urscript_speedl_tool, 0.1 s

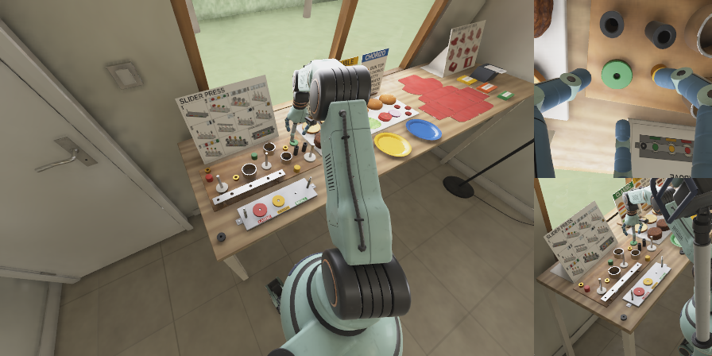R 138 588 683, 0 100 -1, -99 0 -16, 71, tips 0 -44 146, 38 22 147, -38 21 147. Base. Head -30 55. Camera 670, 0 82 58, 100 0 0

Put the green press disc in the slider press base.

speedl(in_tool([-0.020, -0.004, 0.054, 0.00, 0.01, -0.02]), a=5)
rq_move(127)
set_thumb([0.000, 0.000, 0.000])
set_index([0.000, 0.000, 0.000])
set_middle([0.000, 0.000, 0.000])
set_base([0.000, 0.000, 0.00])
set_head([0.00, 0.00])
